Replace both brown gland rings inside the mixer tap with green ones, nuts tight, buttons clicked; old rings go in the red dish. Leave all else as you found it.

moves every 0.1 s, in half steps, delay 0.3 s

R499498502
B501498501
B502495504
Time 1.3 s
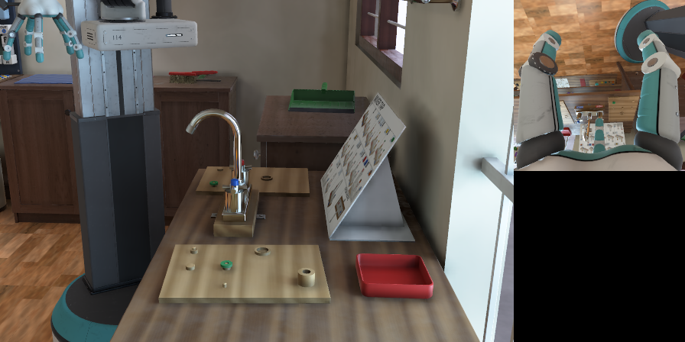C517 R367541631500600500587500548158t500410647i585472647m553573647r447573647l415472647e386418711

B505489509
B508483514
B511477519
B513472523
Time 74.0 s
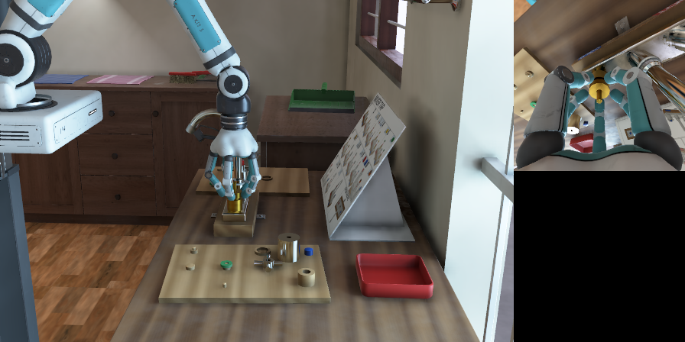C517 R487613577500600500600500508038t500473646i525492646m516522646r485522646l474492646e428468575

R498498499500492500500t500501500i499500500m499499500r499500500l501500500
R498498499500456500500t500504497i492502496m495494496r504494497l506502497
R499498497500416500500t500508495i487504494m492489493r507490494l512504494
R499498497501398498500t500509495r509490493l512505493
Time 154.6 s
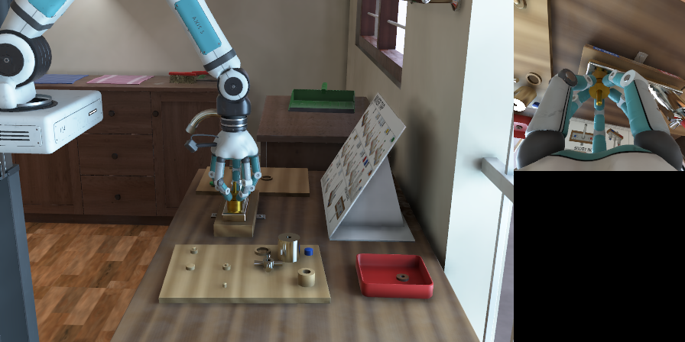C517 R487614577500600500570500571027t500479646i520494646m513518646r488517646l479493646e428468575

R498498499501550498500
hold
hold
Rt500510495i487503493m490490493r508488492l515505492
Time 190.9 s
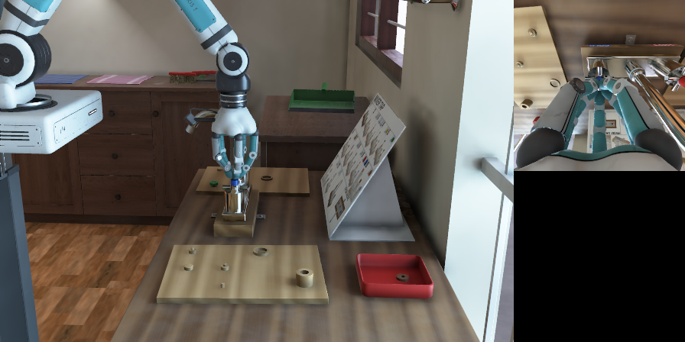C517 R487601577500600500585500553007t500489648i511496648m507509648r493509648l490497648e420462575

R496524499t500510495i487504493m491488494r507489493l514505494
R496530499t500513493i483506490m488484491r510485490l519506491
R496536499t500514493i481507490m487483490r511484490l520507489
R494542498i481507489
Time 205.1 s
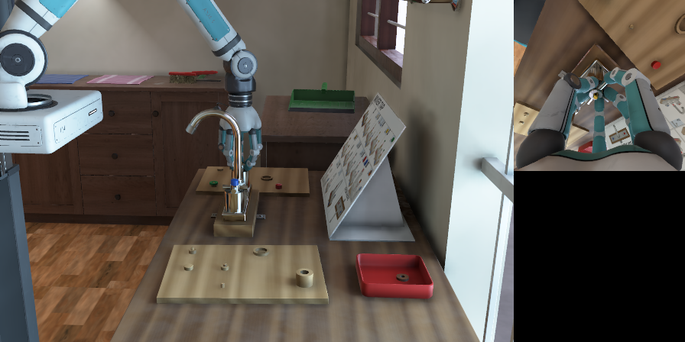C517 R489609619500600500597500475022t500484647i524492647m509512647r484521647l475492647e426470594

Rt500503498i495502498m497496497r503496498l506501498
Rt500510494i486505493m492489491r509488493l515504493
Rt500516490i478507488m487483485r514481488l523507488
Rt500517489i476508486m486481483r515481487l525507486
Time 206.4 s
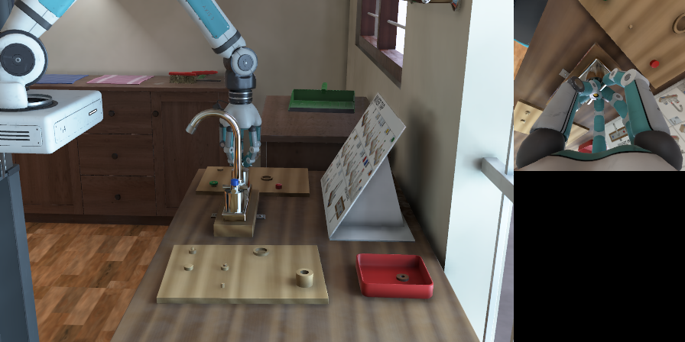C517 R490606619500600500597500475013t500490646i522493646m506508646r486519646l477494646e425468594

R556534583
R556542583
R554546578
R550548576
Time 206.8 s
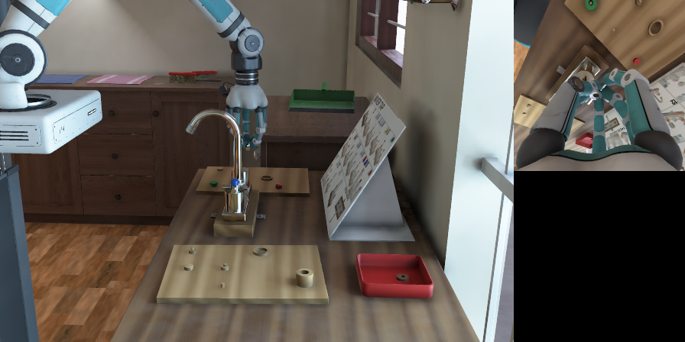C517 R495597627500600500597500475013t500490646i522493646m506508646r486519646l477494646e424469596

R550550576
R550552576
R550554575
R549558572
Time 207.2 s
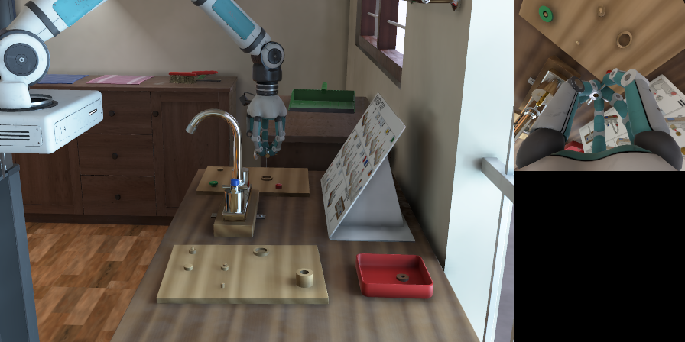C517 R508608645499600499597501475013t500490646i522493646m506508646r486519646l477494646e435484606

R541560559t500515491m485482483r514483488l525504486
R531558545
R517544525
R504528508
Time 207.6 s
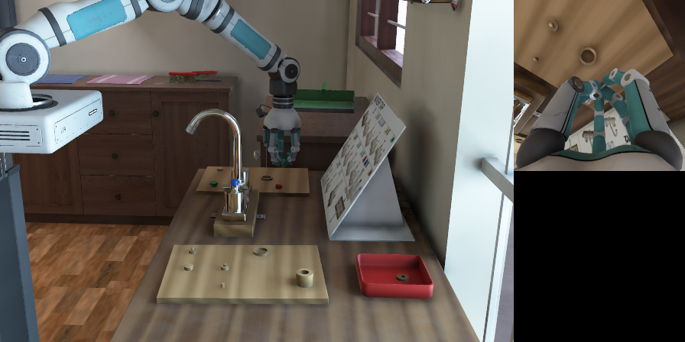C517 R519620661499600499597501475013t500490646i522493646m506508646r486519646l477494646e443506616

R499510497
hold
R499496497501500498500
hold
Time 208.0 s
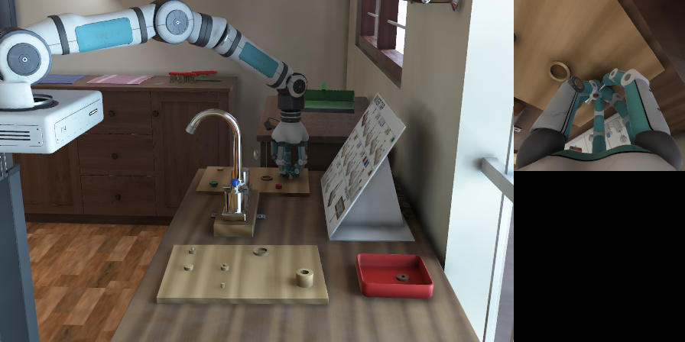C517 R523630668499600499597500475013t500490646i522493646m506508646r486519646l477493646e446521619

hold
hold
Rt500508496i488503495m492491493r508491495l513502494
Rt500499500i499500500m500499500r500499500l501500500
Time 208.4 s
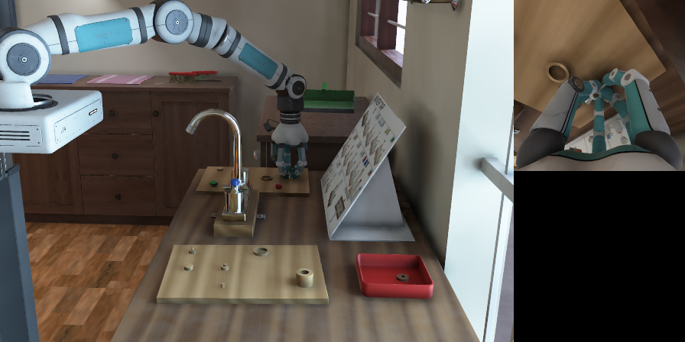C517 R523631668500600500597500475013t500490646i522493646m506508646r486519646l477493646e446521619

Ri501500500m500501500r500501500l499500500
Rm500501500r500501500
R499498497500498500500t500500499i500500499m500501499r500501499l500500499
R497494497t500499499i501500499r500501499l500499499
R494470494500500500500t500495499i504499499m503504499r497504499l496498499
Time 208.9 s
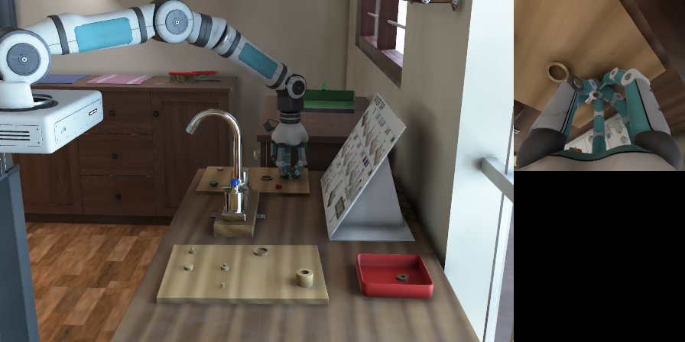C517 R523630668500600500597500475017t500487646i524492647m507509647r485520646l475493647e446521619

R489442488500502500500t500486500i509497500m508511499r494508500l492496500
R475430462500504500500t500484501i511496500m510514500r493510501l489496500
R458432437500504500500t500484501i512496501m510514501r493510501l489496501
R449436421500506500500t500489501i509497501m508511502r494508501l491497501
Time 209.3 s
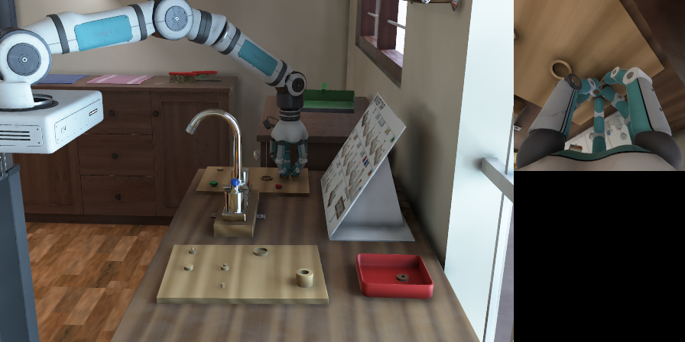C517 R523627667500600500597500476022t500485645i526492646m509511646r484522645l474492646e446518619

R444442417m505507501r497505500l495498500
R443446415499504502500i501500500r499502500l499499500
R443450415499506502500r501500500l501500500
R443454413499506502500i498501500r501498500l502501500
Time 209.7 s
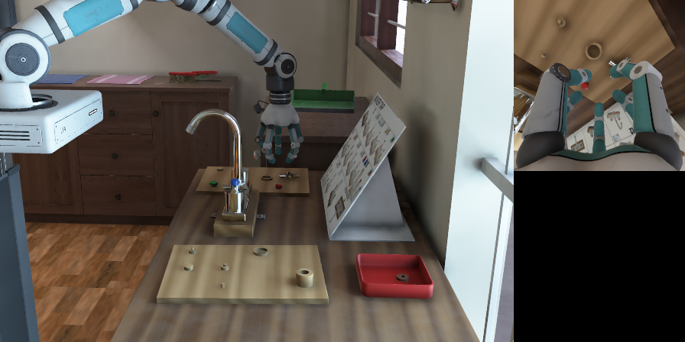C517 R514613654501600500596499472055t500467647i538488647m519526647r476533647l462488647e441497613

R443456413499504502500i497501500r502498500l503501500
R441458412500504500500i497501500r502497500l503501500
R441468414500506500500i497501500l503501500
R450498425497506501500i497501500r502497500
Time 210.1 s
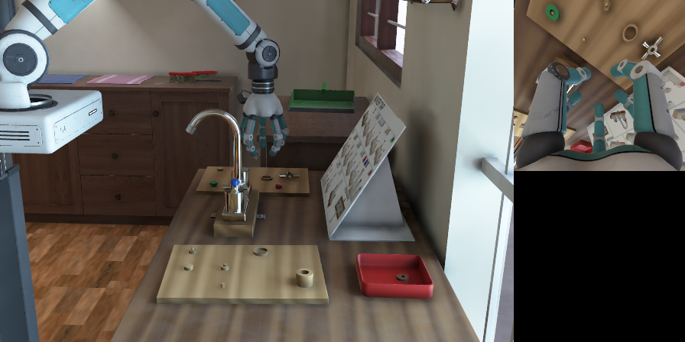C517 R502603636500600500595500469058t500465647i538488647m521529647r476533646l462488647e432478602

R463532441497504501500
R479564468499504502500
R491576489499506502500
R496560499
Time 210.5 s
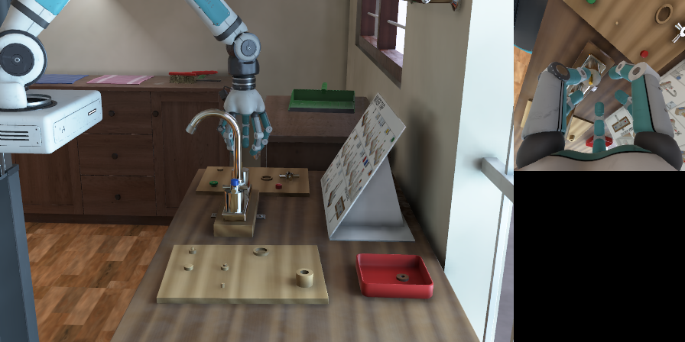C517 R491600619501600500594499466056t500465647i535489647m521529647r478530646l465489647e422466593

R498534499
R499512497501500498500
hold
hold
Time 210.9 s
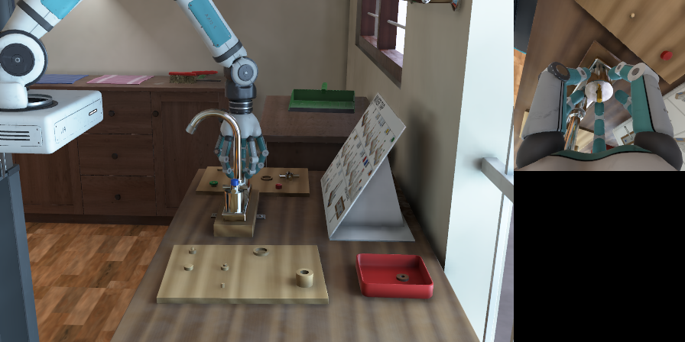C517 R490614617499600500593500463055t500465647i534489647m521529647r479529646l466489647e429471594

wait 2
Rt500504500i497501500m497497500r502498500l504501500
Rt500506500i495501500m497496500r503496500l505502500
Rm497496500
R498498499500498500500t500506500i495502500m497495500r503496500l505502500
Rt500506500i495502500m497496500r503496500l505501500
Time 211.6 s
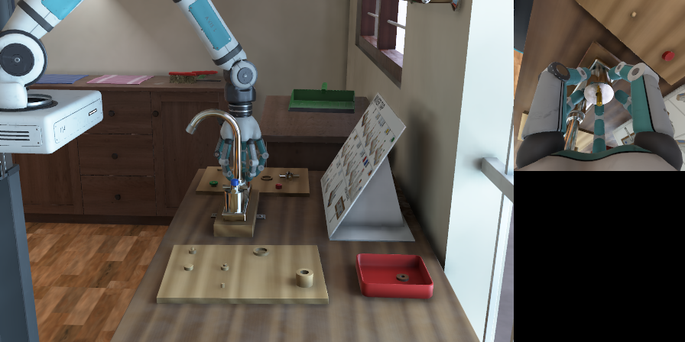C517 R490615616500600500593500463054t500466647i533489647m521528647r479529646l466489647e429472594

Rt500501500i495502500m497496500l505501500
Rt500500499i495502500m500499500r501499500l501500500
R499496497t500508496i493502496m495493496r504494497l508502496
R499482497t500514494i485505492m490486492r509488493l516505492
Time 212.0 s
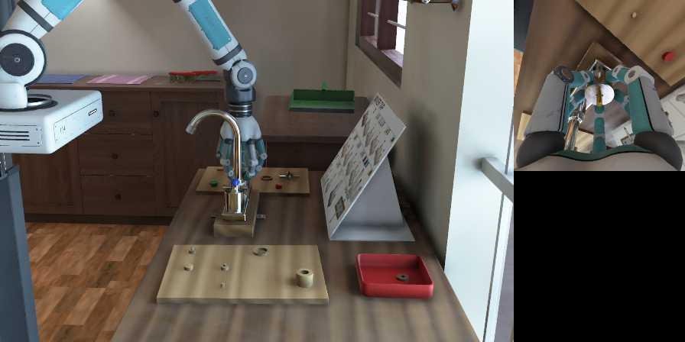C517 R489615616500600500593500464043t500472647i528491647m517524647r482525646l472491647e429472594

R498462499t500516493i482506490m488484490r511485491l519506490
R498430499t500516493m488484490r511485491l519506490
R498404499t500516493i481506490m488483490r511484491l520506490
R500398506i480506490m487482490r512483491l521506490
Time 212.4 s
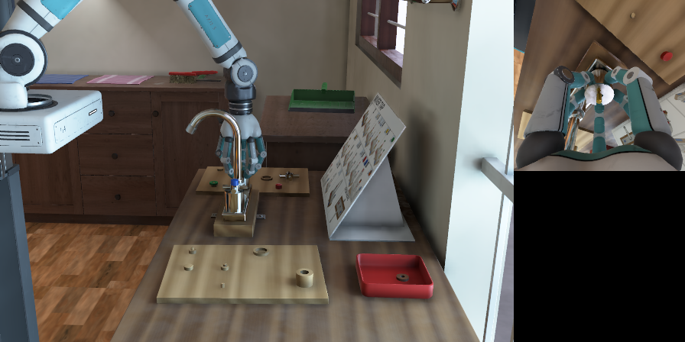C517 R490612617500600500593500464040t500473647i526492646m516522646r483523646l473492646e429472594

R506416519
R518472546m487482489
R529532569
R533566581
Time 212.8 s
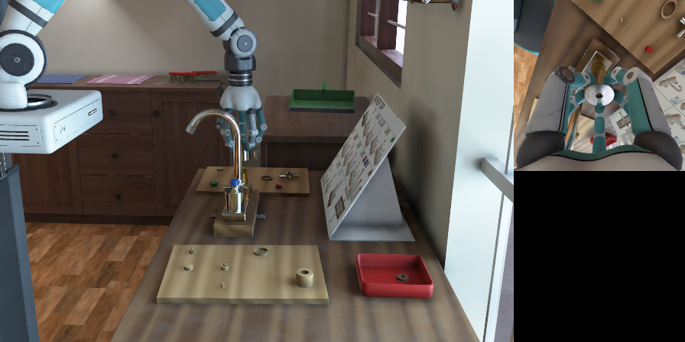C517 R490594618500600500593500464039t500473647i525492646m516522646r484523646l473492646e419464591

R532574579
R528576571
R526578566
R521578556
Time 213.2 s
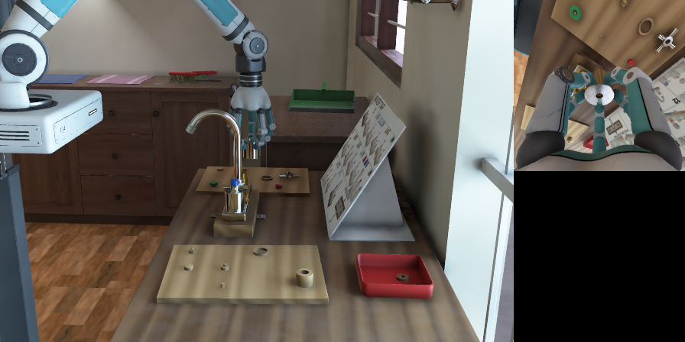C517 R497601633499600499593500464039t500473647i525492646m516522646r484523646l473492646e425470598

R517574544503502499500i481506490r511483490l521505489
R509554524
R500532506
R499512497
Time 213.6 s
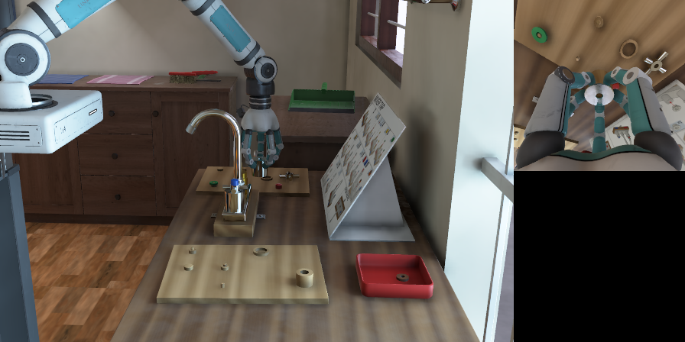C517 R502618646499600499593500463039t500473647i525492646m516522646r484523646l473492646e435485608

R497502497501500498500
R499498497
hold
hold
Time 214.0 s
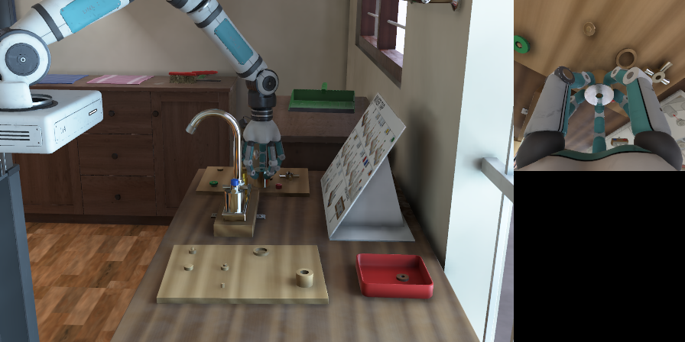C517 R503624648500600500593500463039t500473647i525492646m516522646r484523646l473492646e438492611

Rt500508497i490503496m493491496r506491496l511502496
Rt500499500i499500500m500499500r500499500l501500500
R498498499500498500500i501500500m500501500r500501500l499500500
Rm500501500r500501500
Rt500500499i500500499m500501499r500501499l500500499
R497492497t500499499i501500499m501500499l499500499
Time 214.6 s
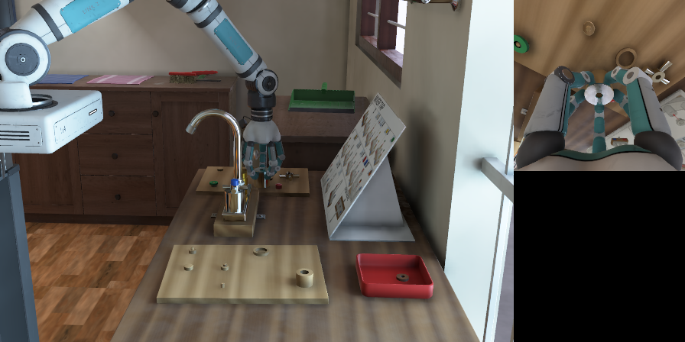C517 R503624648500600500593500463041t500472647i526491647m517523647r483523646l472491647e438492611

R497472497500508500500t500496499i503499499m502503499r498503499l497499499
R496450492500516500500t500496500i504499500m502503500r497503500l496499500
R489436475501526498500i502499500m501502500r498502500l498499500
R480434453500532500500i501499501
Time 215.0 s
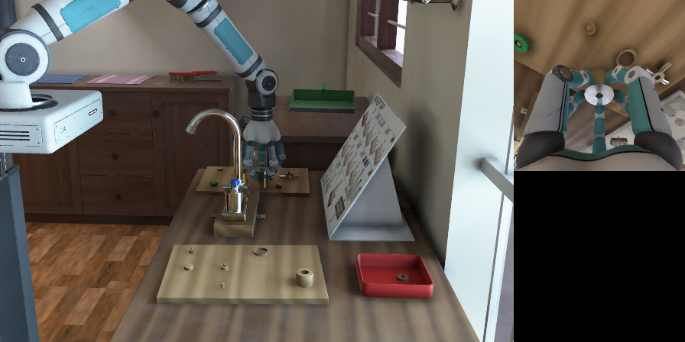C517 R503624648500600500593500463044t500470646i528491646m518524646r482525646l471491646e438491611

R474436440500536500500r501499500
R470442433500536500500i501500500
R469448430500538500500i501500500r500500501
R470454428499538502500r500500501
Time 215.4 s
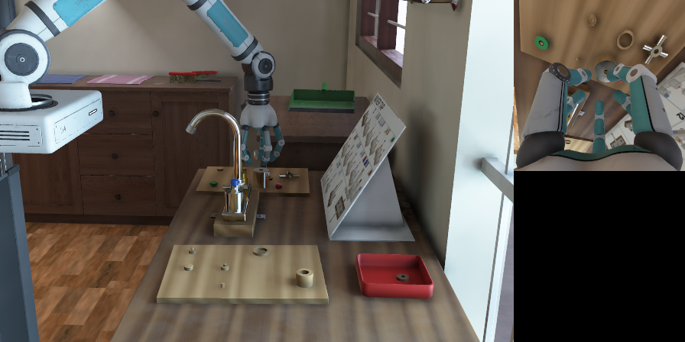C517 R500611642500600500584500445050t500467646i530490646m519526646r480527646l468490646e433482606

R468460426499536502500
R468472426500536500500m501500500
R475510443500536500500
R483548464499536502500
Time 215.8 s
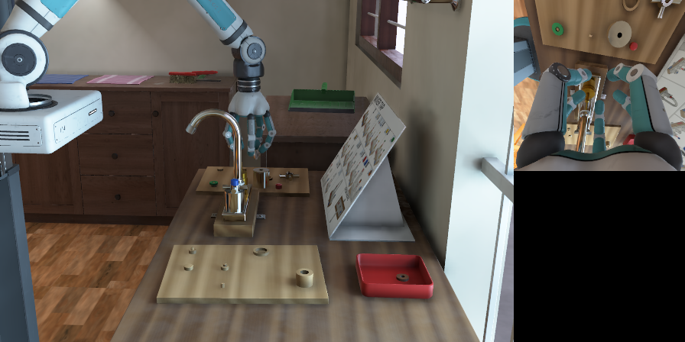C517 R494600627500600500565500424050t500467646i531490646m519526646r481527647l468490646e426470597

R493566483499536502500
R498562495498534499500
R496544499499522497500
R496526499
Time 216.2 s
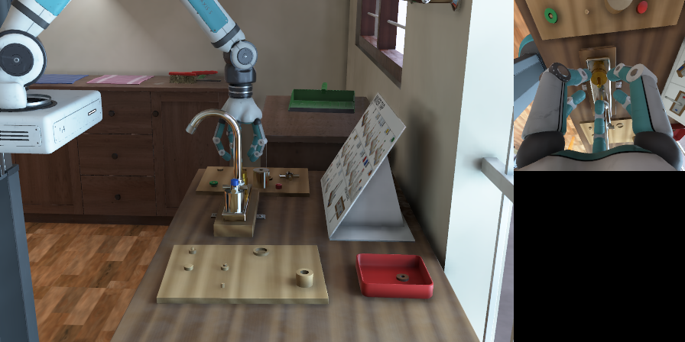C517 R490605617500600500542500409050t500467646i531490646m520526646r481527647l468490646e424467592

R497510497
R499502497
hold
hold
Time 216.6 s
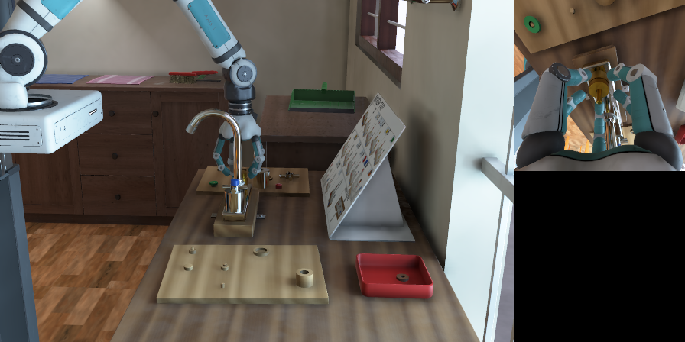C517 R489614616500600500530499405050t500467646i531490646m520526646r481527647l468490646e429472594

hold
Rt500503500i497501500m498498500r502497500l502500500
Rt500505500i496501500m497497500r503496500l504501500
R498498499500498500500r503496500
Rt500505500i496501500m497497500r503496500l504501500
Rt500505500i496501500m497497500r503496500l504501500
Rt500505500i496502500m498497500r503496500l504501500
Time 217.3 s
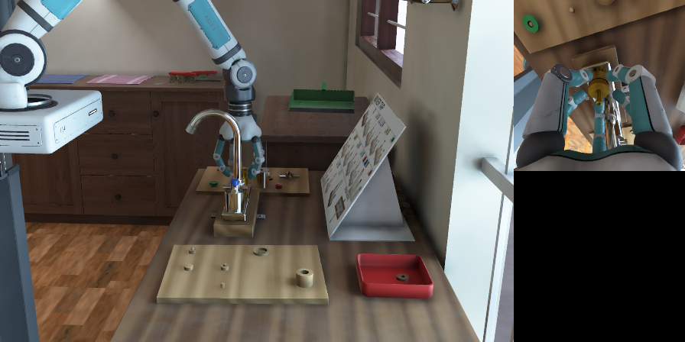C517 R490614616501600500530499405044t500470646i529491646m518525646r482524647l470491646e429472594

Rt500505500i496502500m498496500r503495499l504501500
R499498497502492501500t500505500i496502500m498496500r503495499l504501500
R499498497500456500500t500505500i496501500m497496500r503496500l504501500
R499498497500418500500t500499500i495501500m497496500r501500500l504501500
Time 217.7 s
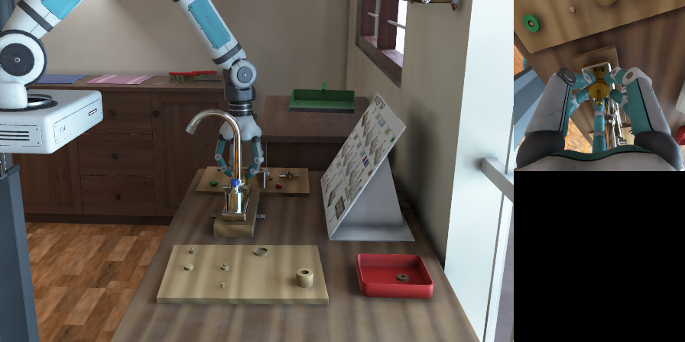C517 R490614617500600499531499405034t500476646i525492646m515521646r486520647l475492646e429472594

R496498499500400500500i500499500m497496500r501501499l499500500
R497498497500398500500t500503498i498500499m499499499r503498498l502501499
R497498497500396500500t500510496i491502495m496494496r507492495l508503496
R498498499500396500500t500515494i484505492m493488492r511486492l515505493
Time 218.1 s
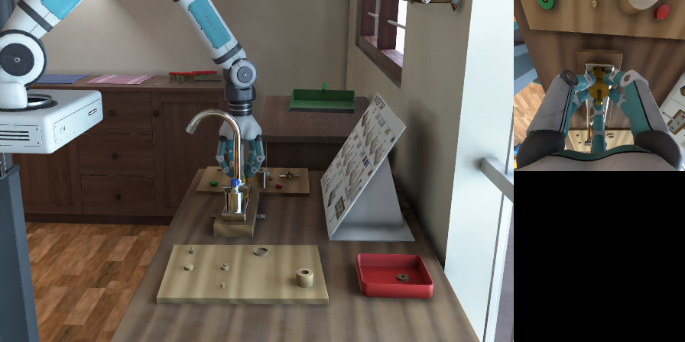C517 R490614617500600500566500425030t500477648i522493647m513518647r485518648l477492647e429472594

R498498499500396500500t500516493i481506490m490485490r512483490l517506491
R499498497500396500500l516505491
R499498497500396500500m491485491
R499498497500396500500r511483490
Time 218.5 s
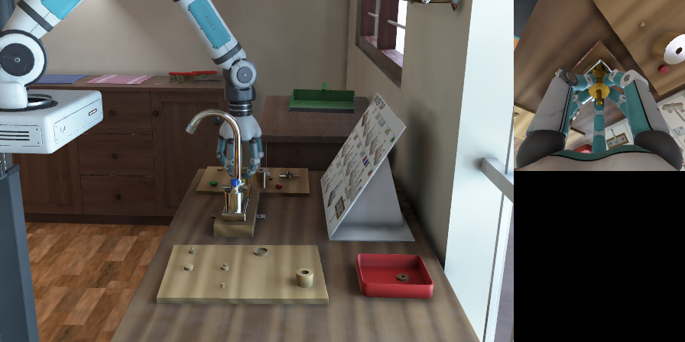C517 R489614617500600500600500491027t500478647i521494646m512517646r487518646l479493646e429472594

R499498497500396500500
R499498497500402500500
R499498497500438500500
hold
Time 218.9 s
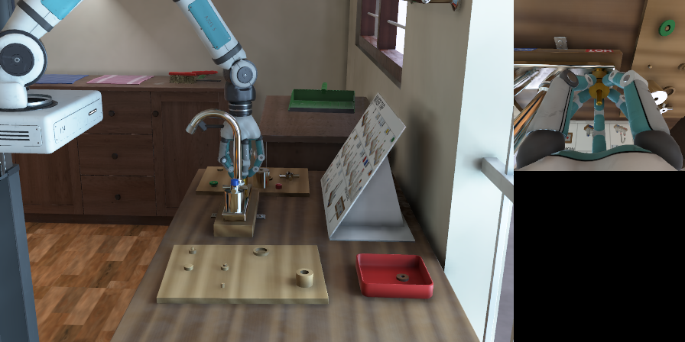C517 R489614617500600500578500563027t500479647i521494646m512517646r487518647l480494645e429472594

hold
Ri483506490m492484490r510482490l515503492
Rt500511495i487505493m494488493r508487493l512502494
Rt500504498i495502498m498496498r503495498l504501498
